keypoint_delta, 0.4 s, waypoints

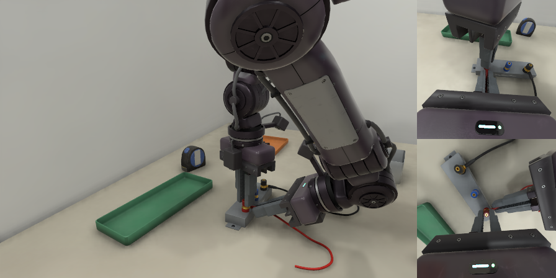R 66 306 535, 0 100 0, 58 0 -82, 13. L 95 324 517, -74 50 45, 52 0 86, 5. Base. Camera 358, -1 31 95, 100 3 0

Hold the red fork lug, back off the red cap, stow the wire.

R499500500502499482501499519 L500500500498501496503500504 B500500500
